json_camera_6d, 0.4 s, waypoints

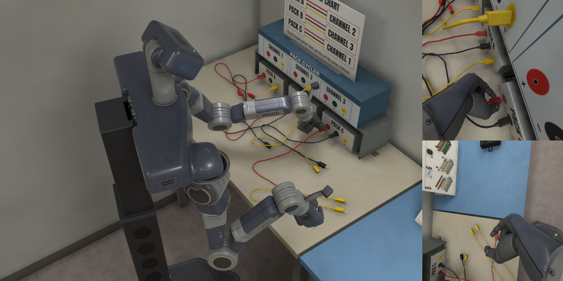R 328 194 1562, 32 -28 90, 39 91 15, 13, tips 16 27 124, 15 67 125, 7 43 74, -10 40 66, -22 39 59. L 437 -50 2002, 76 51 39, 41 7 -91, 2, tips 16 -35 124, 16 -58 126, 7 -45 63, -11 -43 56, -22 -42 51. Base. Camera 2266, -6 -72 -69
{"right": {"position": [0.328, 0.194, 1.562], "rotation": [0.862, -0.308, -0.403, 0.392, 0.908, 0.145], "gripper": 0.013, "thumb": [0.016, 0.027, 0.124], "index": [0.015, 0.067, 0.125], "middle": [0.007, 0.043, 0.074], "ring": [-0.010, 0.040, 0.066], "little": [-0.022, 0.039, 0.059]}, "left": {"position": [0.437, -0.050, 2.002], "rotation": [0.495, -0.855, 0.155, 0.412, 0.074, -0.908], "gripper": 0.002, "thumb": [0.016, -0.035, 0.124], "index": [0.016, -0.058, 0.126], "middle": [0.007, -0.045, 0.063], "ring": [-0.011, -0.043, 0.056], "little": [-0.022, -0.042, 0.051]}, "base": [0.000, 0.000, 0.000]}

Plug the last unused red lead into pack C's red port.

{"right": {"position": [0.328, 0.194, 1.562], "rotation": [0.862, -0.308, -0.403, 0.393, 0.908, 0.145], "gripper": 0.013, "thumb": [0.016, 0.028, 0.124], "index": [0.015, 0.068, 0.125], "middle": [0.007, 0.044, 0.074], "ring": [-0.010, 0.040, 0.066], "little": [-0.022, 0.039, 0.059]}, "left": {"position": [0.445, -0.053, 2.000], "rotation": [0.407, -0.887, 0.219, 0.513, 0.024, -0.858], "gripper": 0.000, "thumb": [0.020, -0.058, 0.115], "index": [0.020, -0.033, 0.115], "middle": [0.007, -0.045, 0.063], "ring": [-0.011, -0.043, 0.055], "little": [-0.022, -0.041, 0.051]}, "base": [0.000, 0.000, 0.000]}
